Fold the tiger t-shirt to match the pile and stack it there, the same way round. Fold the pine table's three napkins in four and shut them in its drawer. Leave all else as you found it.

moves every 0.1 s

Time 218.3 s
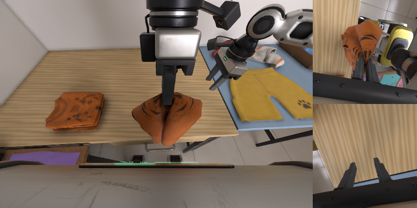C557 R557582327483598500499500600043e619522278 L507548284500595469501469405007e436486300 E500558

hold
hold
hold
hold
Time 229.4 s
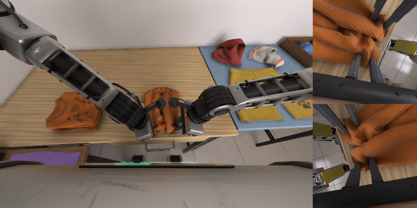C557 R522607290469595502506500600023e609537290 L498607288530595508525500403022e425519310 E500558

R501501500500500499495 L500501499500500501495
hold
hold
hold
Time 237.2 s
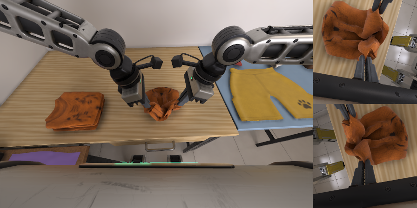C557 R523582306469595495501506600004e610522290 L494583305531595497509494401004e412499299 E500558

R500477521498500500500 L496476523499502500500
R500477522 L496477523499503500500
R501478522499499500500 L497478523499503500500
R501479521499499500500 L497479523499502500500e501496499
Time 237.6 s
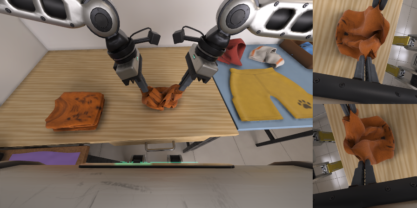C557 R524572316469595492500508600004e607519292 L492572315531595494505492400004e409500297 E500558

R501480520 L498480523499502500500
R500481520499500500500 L498481522499502500500
R500484519499499500500 L499484520499502500500
R500486517499499500500e492492505 L499486518499502500500
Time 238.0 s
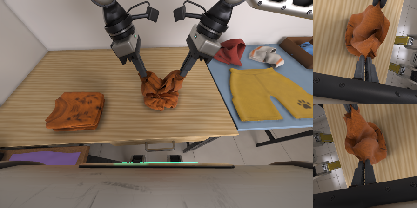C557 R524564325469595491500510600004e604516295 L491564324531595491502490401004e411499298 E500558

R500488516 L500489516
R500490515 L500490515
R500492514 L500492515
R500493513 L500493513
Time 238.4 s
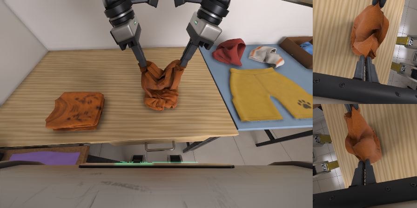C557 R524559331469595490499510599004e601514297 L491559331531595490501489401004e413499299 E500558

R500496508 L500496508
hold
R500500500
hold
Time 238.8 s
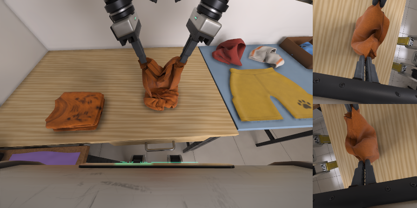C557 R524558333469595490499510599004e600514298 L491558333531595490501489401004e414499300 E500558

hold
hold
hold
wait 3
R502488499501500500500 L497488499501500500500e498492495
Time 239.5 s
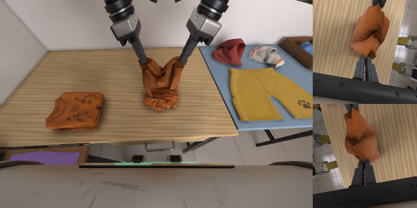C557 R524558333469595490499510599004e600514297 L491558333531595490501490401004e414499300 E500558

R504477498502500500500 L495477498502500500500e495487491
R505472497502500500500 L494473497503500500500
R505474497502500500500 L494474497503500500500
R505475497503500500500 L495475497502500500500
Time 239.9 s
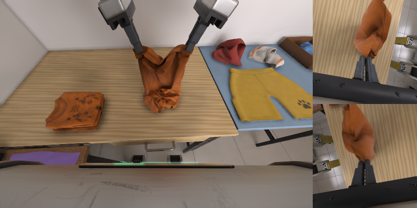C557 R526546332469595494500506600004e601509295 L488546332531595495501494400004e411494296 E500558

R504475496503500500500 L496475496502501500500
R504475496502500500500e501487494 L496475496503500500500e497488491
R503476497502500500500 L497476496503500500500e498487490
R502476496503500500500 L498476496503500500500
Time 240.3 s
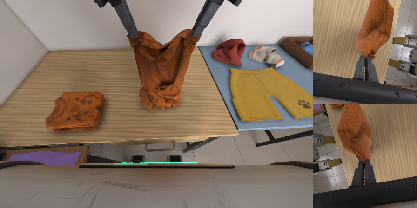C557 R528535330469595498500502600004e602504293 L487536330531595498501498400004e410490292 E500558

R501477495503500500500 L499476496503500501500
R501476494503500498500 L499476495503500502500
R501476494504500496500 L499476493504500504500
R501474493505500495500 L499474492504500505500
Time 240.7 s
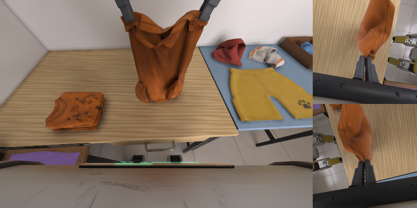C557 R528525328473596504500496600004e601499291 L486525328527596504501504400004e411485289 E500558

R501473491505500495500 L499474492504500505500e506483489
R501474490504500496500 L499474491505499504500
R500476491504500496500e495482493 L500475490505499504500
R500478492505500495500 L500478491504500505500
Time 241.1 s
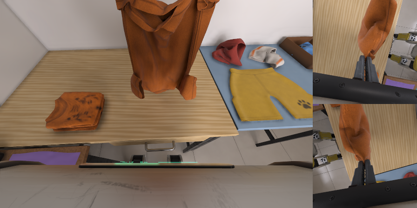C557 R528514324479597510499489599004e599492289 L486514324521597511501511401004e413478284 E500558

R501481493505501495500 L499482493504500505500
R502487495504501496500 L499487496505500504500
R501491497504500496500 L499491498504500504500
R500496499503500497500 L500495499502500503500
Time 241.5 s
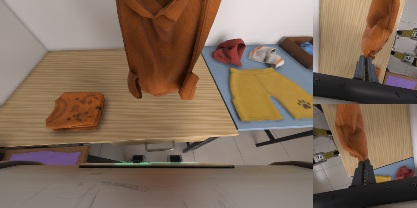C557 R529508322486598517499483599004e596487287 L486509322514598517500517401004e415474282 E500558

R500499500
hold
hold
hold
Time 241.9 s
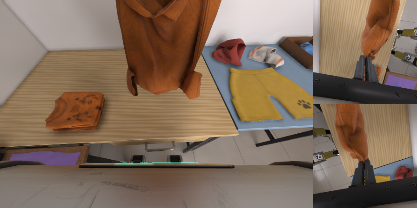C557 R529508322486598517500483598004e596487287 L486508322514598517500517401004e416474282 E500558

hold
hold
hold
hold
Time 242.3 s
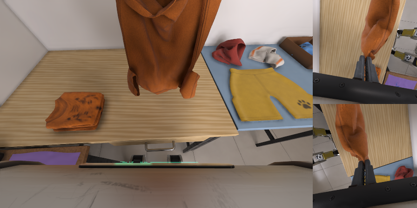C557 R529508322486598517500483599004e596487287 L486508322514598517500517401004e416474282 E500558

hold
hold
hold
hold
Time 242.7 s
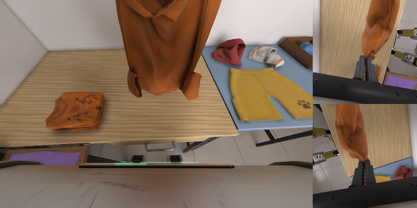C557 R529508322486598517500483599004e596487287 L486508322514598517500517401004e416474282 E500558

hold
hold
hold
hold
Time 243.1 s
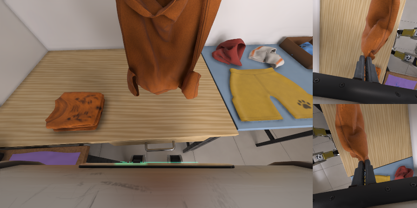C557 R529508322486598517500483599004e596487287 L486508322514598517500517401004e416474282 E500558

hold
hold
hold
hold
hold
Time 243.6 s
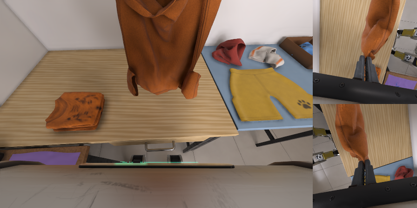C557 R529508322486598517500483599004e596487287 L486508322514598517500517401004e416474282 E500558

hold
hold
hold
hold
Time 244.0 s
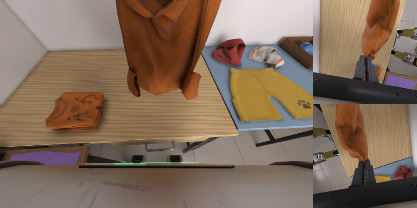C557 R529508322486598517500483599004e596487287 L486508322514598517500517401004e416474282 E500558

hold
hold
hold
hold
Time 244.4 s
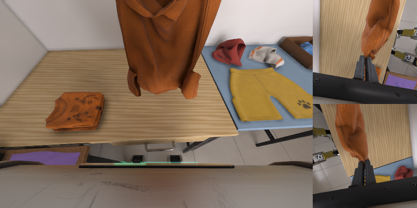C557 R529508322486598517500483599004e596487287 L486508322514598517500517401004e416474282 E500558

hold
hold
hold
hold
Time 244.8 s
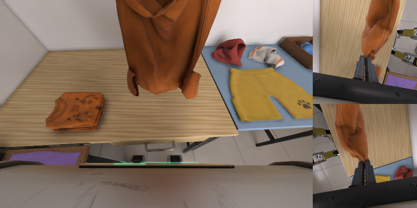C557 R529508322486598517500483599004e596487287 L486508322514598517500517401004e416474282 E500558

hold
hold
hold
hold
E500499
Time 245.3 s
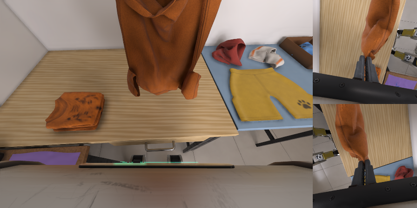C557 R529508322486598517500483599004e596487287 L486508322514598517500517401004e416474282 E500558

E500485
E500459
E500428
E500409
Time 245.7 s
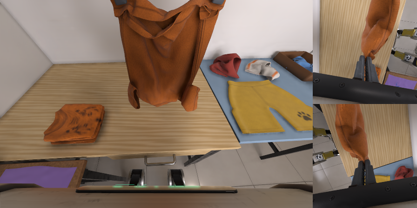C549 R529510320486598517500483599004e596489285 L486511320514598517500517401004e416476279 E500550

E500409
E500430
hold
hold
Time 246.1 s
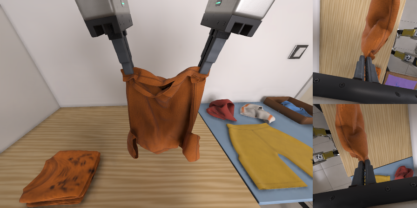C530 R529517317486598517499483599004e596495282 L486517317514598517500517401004e416482276 E500531

hold
hold
hold
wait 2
R502500496498500499500 L496500496499500501500
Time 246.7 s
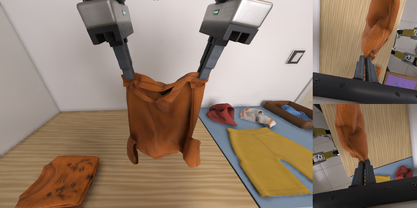C529 R529517316486598517499483599004e596495282 L486517316514598517500517401004e416482276 E500530

R505500491497500498500 L492500491497500502500
R506500490496500498500 L491500490495499502500
R506500491495500498500 L492500490495499502500
R506500492495500497500e500496497 L494500492495500502500
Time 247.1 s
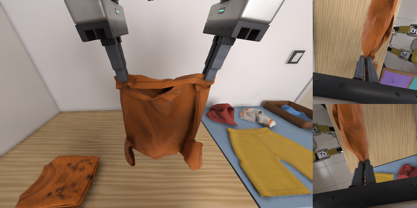C529 R531517313489599511499489599004e597495281 L482517313511599511501511401004e414483275 E500530

R505500493496500497500e500494495 L494500493495500502500
R504499493496500498500e499494495 L495500493495500503500
R503500495495500498500e498495496 L496500494496500503500
R503500496495500497500 L497500496496500502500e503497499
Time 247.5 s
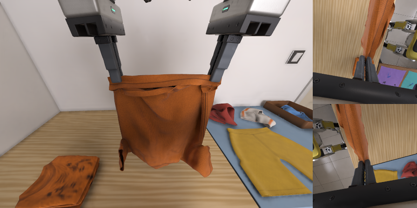C529 R533517310492600504499496600004e596493279 L480517309507600504500504400004e415483275 E500530

R502500497496500497500 L498500498496500502500
L499500499497500501500
R501500500499500500500
R500500500
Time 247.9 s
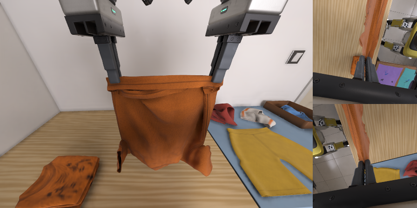C529 R534517309495600500499499600004e595492280 L479517309506600500500500400004e416482275 E500530

hold
hold
hold
hold
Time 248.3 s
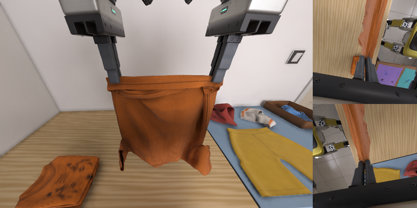C529 R534517309494600500499500600004e595492280 L479517309506600500500500400004e416482275 E500530

hold
hold
hold
hold
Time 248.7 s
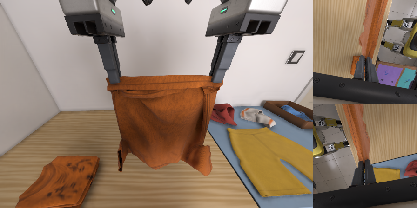C529 R534517309494600500499500600004e595492280 L479517309506600500500500400004e416482275 E500530

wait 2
E500502
E500517
E500544
E500574
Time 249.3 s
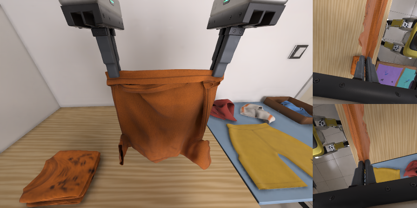C533 R534516309494600500499500600004e595491280 L479516309506600500500500400004e416481276 E500534

E500593
E500590
E500567
hold
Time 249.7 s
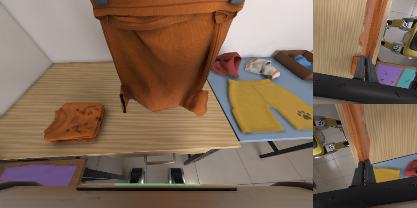C554 R534509314494600500499500600004e595485284 L480509314506600500500500400004e416474280 E500555

hold
hold
hold
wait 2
R500500497499500500500 L499500497
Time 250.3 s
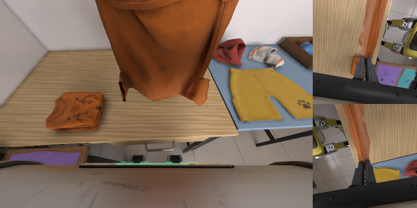C557 R534508315494600500499500600004e595484285 L480509314506600500500500400004e416474281 E500558

R497502483496500500500 L497502483497500501500
R495505469494500500500 L494505469494500500500
R494506463493500500500 L493506463493500500500e486501490
R494505464492500500500 L494505464493500500500e488500489
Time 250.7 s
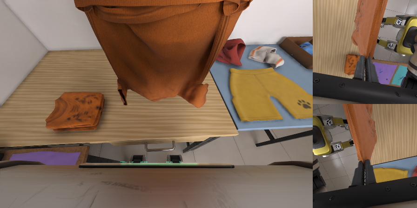C557 R532510304494600493499507600004e597484284 L478510303505600493500493400004e411474278 E500558

R495504467492500500500 L495504467492500500500e489501491
R495504470492500500500 L495504470492500500500
R495504472492500500500e501497496 L495504473492500500500
R496504475492500500500 L496503475492500500500
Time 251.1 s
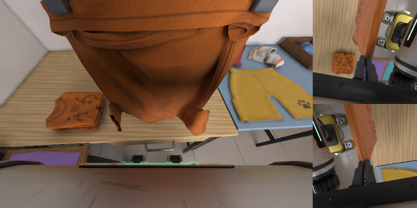C557 R530512290495598482499518598004e598483282 L475512290505598482500482402004e407475275 E500558

R497503478493500500500 L496502478493500500500
R497502481493500500500 L497502481493500500500
R497501484492500500500 L497502484492500500500
R498501487492500500500 L498501487492500500500e498501499
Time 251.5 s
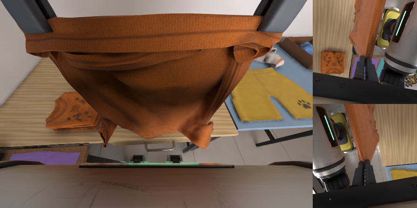C557 R528513281495596472500528596004e598483282 L474513281505596471501471404004e404477275 E500558

R499501490492500500500 L499501490492500500500
R499500493493500500500 L499500493493500500500
hold
R500500500
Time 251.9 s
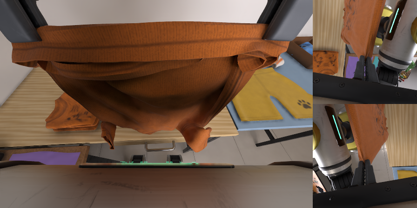C557 R528513278495593463500537593004e598484283 L473513278506593463501463407004e404477275 E500558

R501500500499500500500
R501501500 L500501500
R500506502501500500500 L500506502
R500511503502500500500 L500511503501500500500
